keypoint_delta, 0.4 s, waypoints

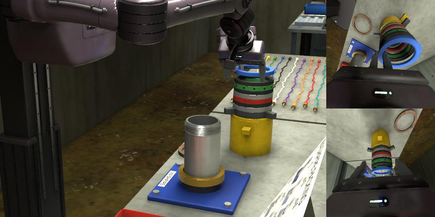R 223 309 1288, 22 79 57, -94 0 35, 85. L 223 317 1423, 4 97 -25, 99 0 17, 13. Camera 583, 0 30 95, 100 0 0

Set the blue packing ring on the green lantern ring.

R500500500 L500505500487500498513500502
